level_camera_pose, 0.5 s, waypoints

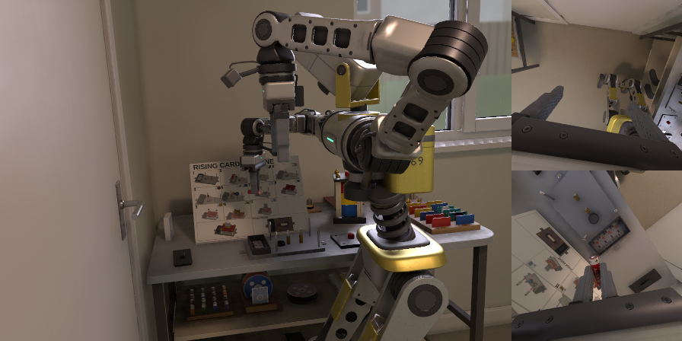R -20 335 1401, -1 100 -1, -32 -1 -95, 13. L 38 114 773, 0 100 0, -4 0 100, 110. Base. Camera 1293, -1 19 98, 100 6 0
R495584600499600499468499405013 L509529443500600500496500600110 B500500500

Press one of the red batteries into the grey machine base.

R494616598500600500511501401000
